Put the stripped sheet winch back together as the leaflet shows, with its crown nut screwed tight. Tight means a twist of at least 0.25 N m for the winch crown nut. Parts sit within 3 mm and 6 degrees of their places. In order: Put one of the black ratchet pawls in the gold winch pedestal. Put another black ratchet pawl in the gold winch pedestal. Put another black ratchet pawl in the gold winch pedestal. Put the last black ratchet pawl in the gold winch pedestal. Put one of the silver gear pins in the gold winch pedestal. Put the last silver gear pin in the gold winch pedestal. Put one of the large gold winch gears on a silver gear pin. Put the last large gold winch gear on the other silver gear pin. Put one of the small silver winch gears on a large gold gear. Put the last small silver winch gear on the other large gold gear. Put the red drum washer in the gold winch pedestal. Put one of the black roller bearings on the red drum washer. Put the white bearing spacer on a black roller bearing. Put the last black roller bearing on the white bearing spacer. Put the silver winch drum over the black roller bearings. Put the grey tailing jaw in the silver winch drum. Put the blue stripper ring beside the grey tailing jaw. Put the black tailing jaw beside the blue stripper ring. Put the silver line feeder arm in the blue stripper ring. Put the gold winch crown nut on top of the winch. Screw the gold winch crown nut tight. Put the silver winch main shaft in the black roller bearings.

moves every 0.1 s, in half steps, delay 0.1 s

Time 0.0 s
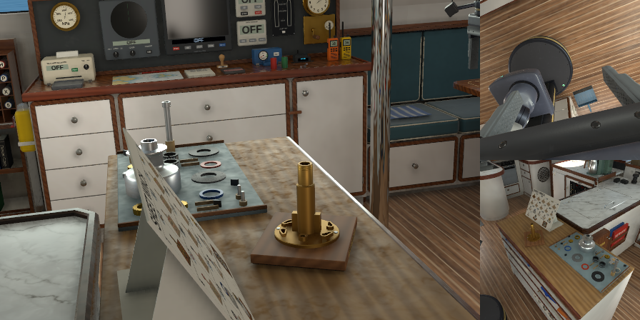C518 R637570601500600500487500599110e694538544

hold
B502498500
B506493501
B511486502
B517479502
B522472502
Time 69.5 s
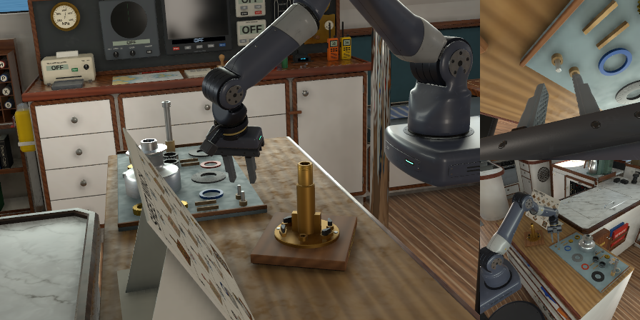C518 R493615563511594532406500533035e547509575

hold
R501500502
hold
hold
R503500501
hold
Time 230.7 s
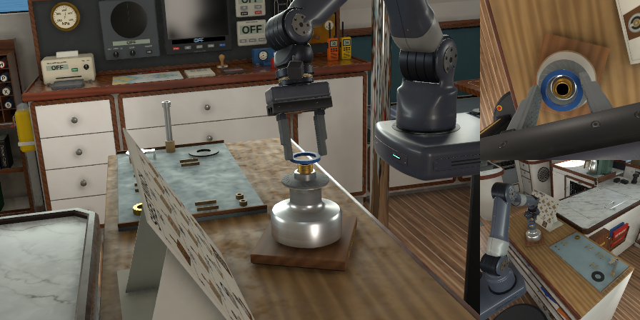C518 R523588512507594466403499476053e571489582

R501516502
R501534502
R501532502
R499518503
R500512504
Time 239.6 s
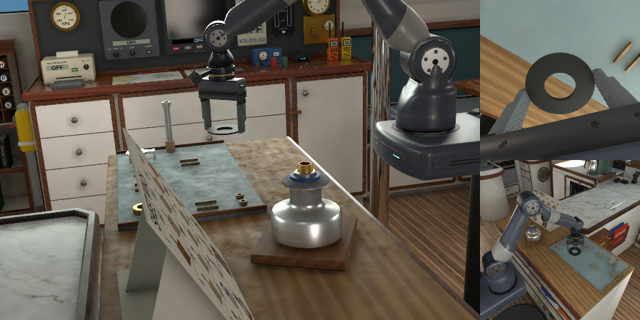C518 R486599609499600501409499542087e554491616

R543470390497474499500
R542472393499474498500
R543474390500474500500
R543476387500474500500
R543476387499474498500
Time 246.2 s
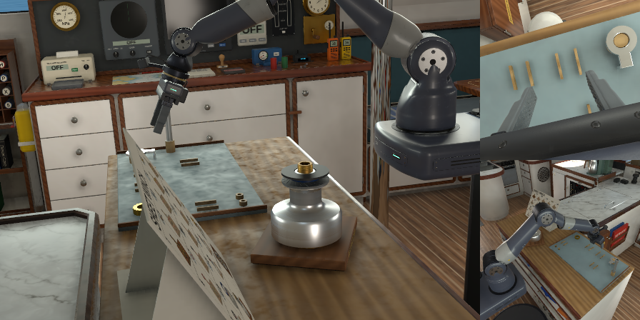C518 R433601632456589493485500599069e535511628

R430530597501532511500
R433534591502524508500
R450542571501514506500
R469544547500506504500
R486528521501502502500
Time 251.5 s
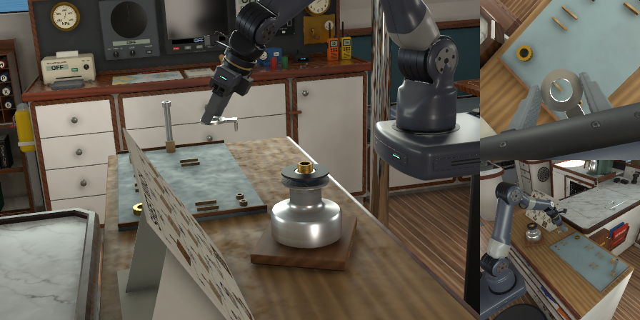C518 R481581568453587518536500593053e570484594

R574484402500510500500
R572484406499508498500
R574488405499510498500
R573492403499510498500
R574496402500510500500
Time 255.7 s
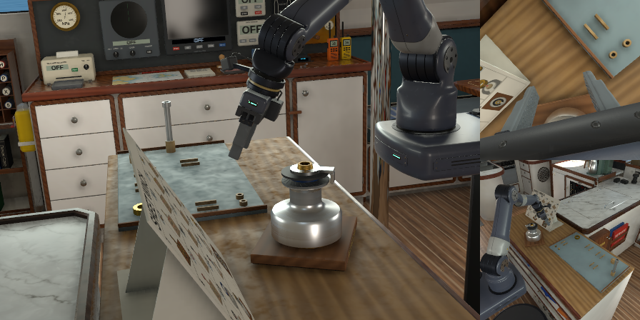C518 R486590533463593506517500599063e562495579

R398524560498462488496
R398528560500462488500
R401532556502460487500
R404538557502460487500
R405544556503462489500
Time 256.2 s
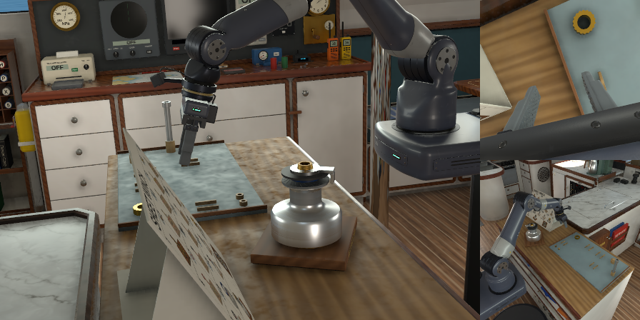C518 R458598548475597495480500598059e541511587

R412554552504466491500
R425562546502472492500
R449564532500482496500
R472564520500492500500
R489538506501496502500
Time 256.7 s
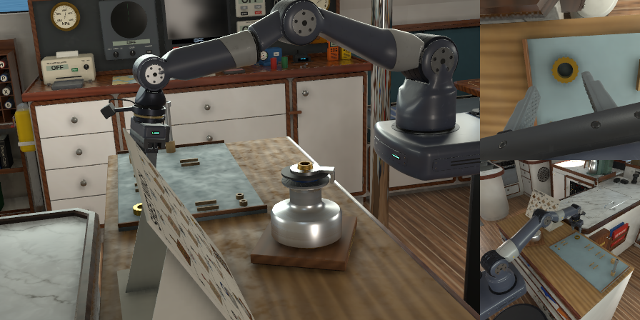C518 R438615560484598492456501590059e525539591

R496512502
hold
hold
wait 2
R504498503
hold
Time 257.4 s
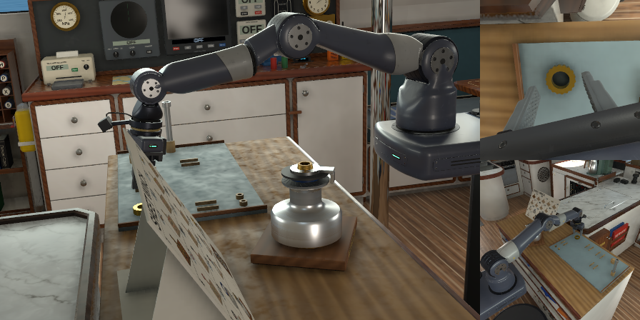C518 R437619560484598492455500589059e525541591

hold
hold
R501522502
R500546500
R500548500
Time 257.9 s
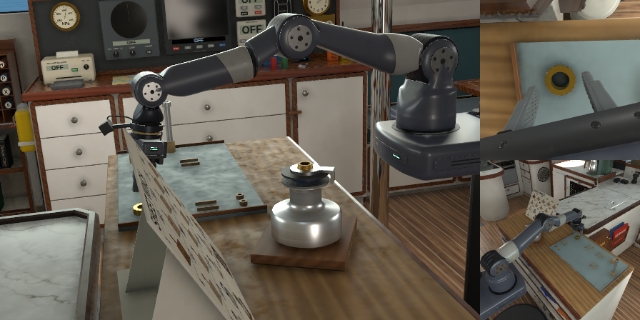C518 R437624560484598492455500589059e524544591

R501532502
R503516501
hold
hold
R502498504500500500460
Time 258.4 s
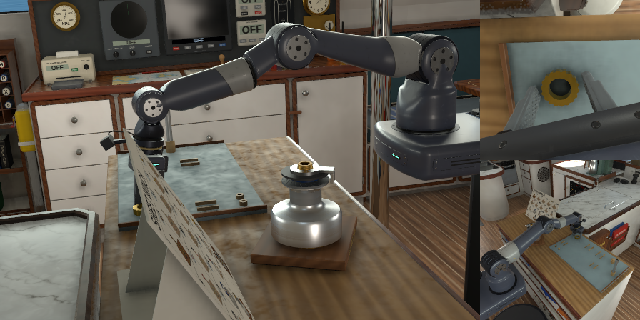C518 R437628560484598492455500589059e524547591

R502498504500500500460
R501498502500500500460
R501498502500500500460
R503498501500500500490
R503498501500500500490
R503498501500500500490
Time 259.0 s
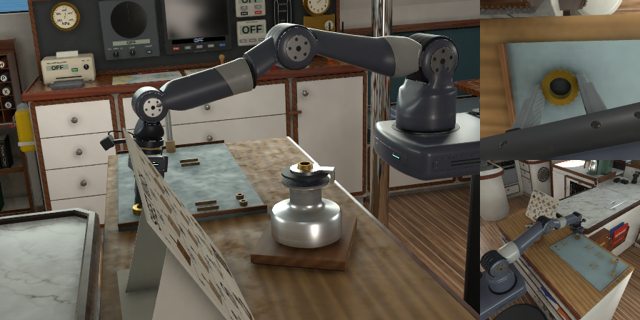C518 R437628560484598492455500589045e524547591

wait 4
R517466493500494500500
R534436484500486500500
R554428470498462501500
R570440462500438500500
R572448461500428500500
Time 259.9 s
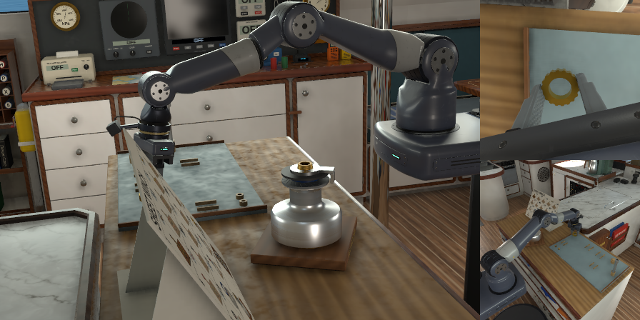C518 R448615553486598488432499573045e530528589

R569456464500426500500
R569462464502424499500
R568462465502424499500
R568464465499424498500
R568464465499426498500
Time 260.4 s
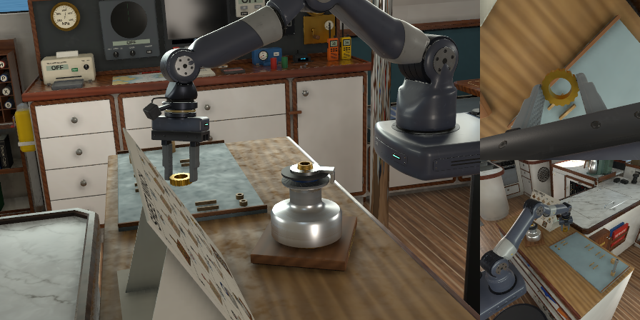C518 R464606544496598483402499518045e539514587

R569464464500426500500
R570464466500424500500
R569466467500424500500
R569468467500426500500
R570468466500424500500
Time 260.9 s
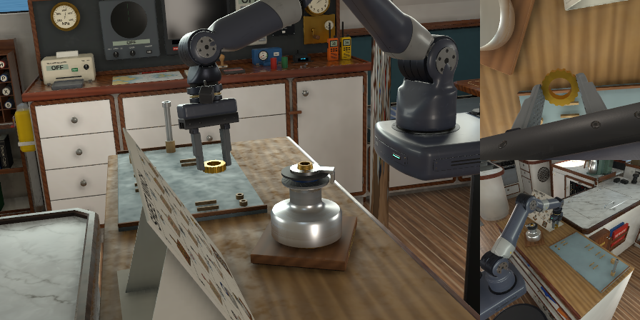C518 R483597534508598485414499448045e548506582

R570470469502424499500
R568470470500426500500
R570470469500426500500
R570472469500426500500
R570474466499424498500
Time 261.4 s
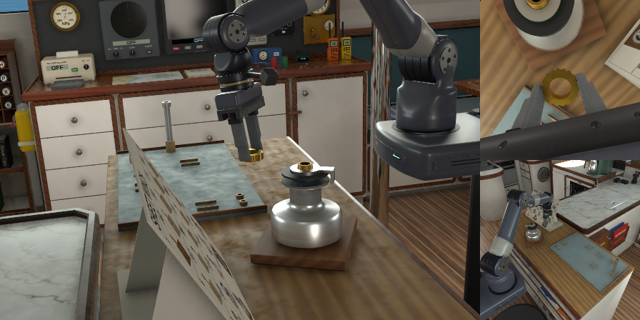C518 R504589524516599496477499403045e557501577

R577474462499428498500
R581480460500438500500
R565502469500460500500
R544520481500482500500
R520518491
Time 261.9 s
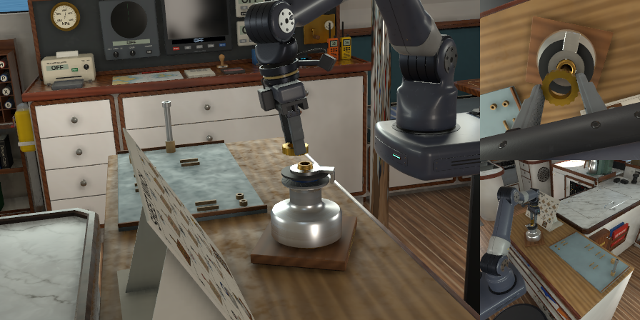C518 R521587515516599503523500403045e566498571

R508506498
hold
hold
R501500502
R501504502
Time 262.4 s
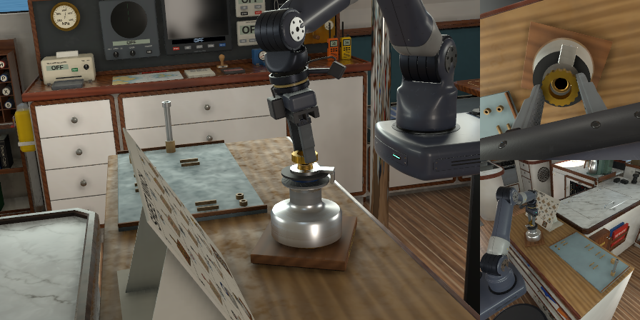C518 R523589514516599504524500403045e566499570

R501508502
R502508504
R502504504
hold
hold
R501498502500546500500
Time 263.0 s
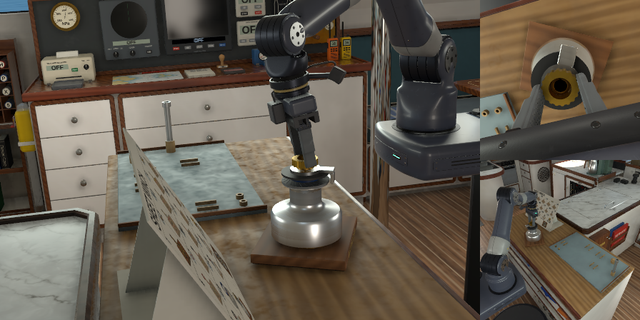C518 R523591514516599503524499403045e565499570

R501498502500594500500
R501498502500608500500
R501498502500610500500
R501498502500612500500
R499498503500610500500
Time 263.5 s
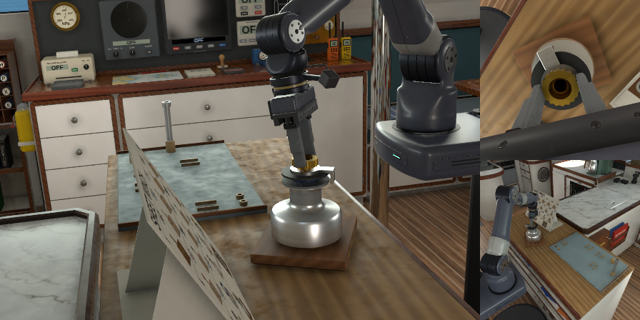C518 R523591513513599489441499419045e568494575

R499498503500612500500
R499498503500610500500
R499498503500610500500
R500498504500610500500
R500498504500612500500
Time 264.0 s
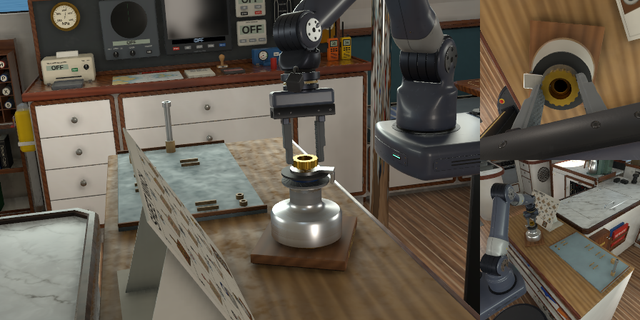C518 R522591513496598483402500522045e573489578

R500498504500612500500
R500498504500610500500
R502498504500610500500
R502498504500608500500
R502498504500610500500
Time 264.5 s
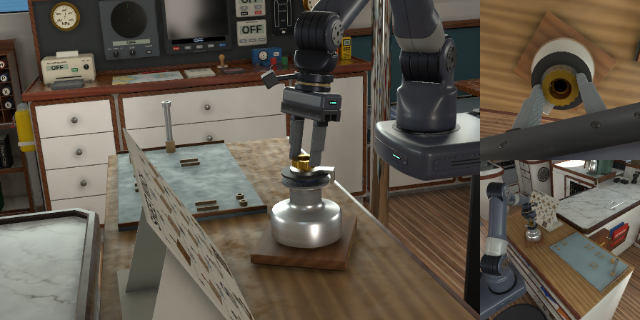C518 R522591513484598493462500592045e576490575

R502498504500610500500
R502498504500612500500
R502498504500612500500
R502498504500610500500
R502498504498612501500
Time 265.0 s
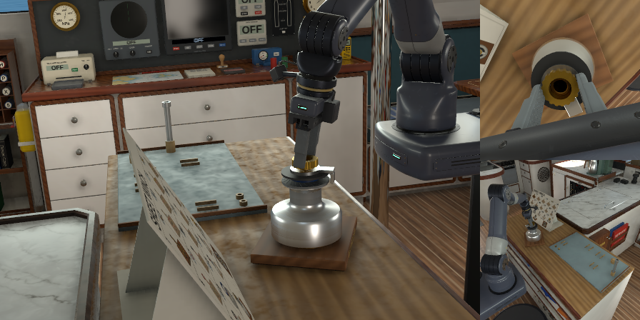C518 R522591514487599512569500573045e574495569

R502498504498612501500
R502498504498612501500
R504498503498610501500
R503498501498610501500
R503498501498600501500
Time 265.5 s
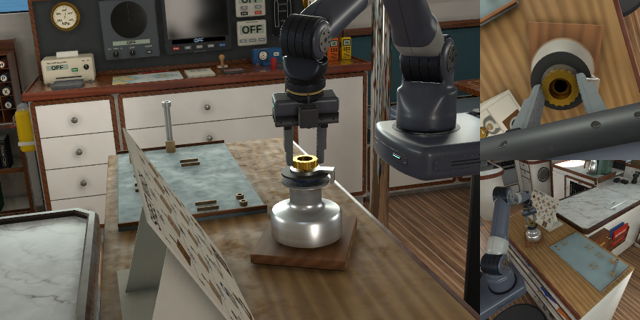C518 R523591514503599516599500485045e568500566

R501498502500562500500
R501498502500522500500
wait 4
R499498503
hold
hold
R499500503500500500512
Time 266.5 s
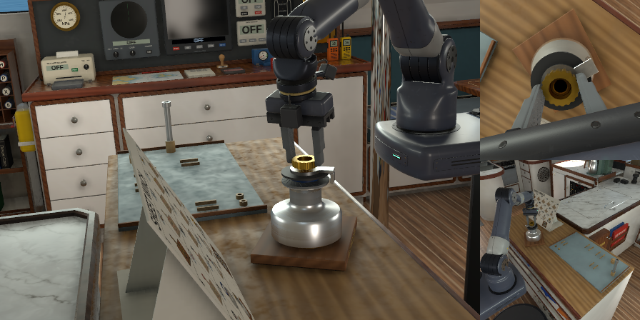C518 R523591514509599514586500449045e567501567

hold
hold
hold
R502498504498478501500
R499498503495440503500
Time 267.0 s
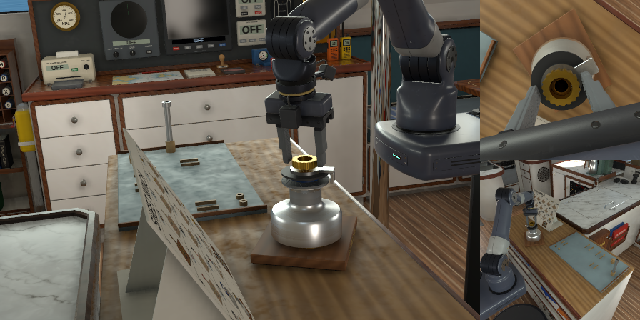C518 R522591514508599514589500455057e567500567

R499498503492412502500
R499498503491406500500
R500498500491404500500
R500500500490404499500
R501498502492404498500
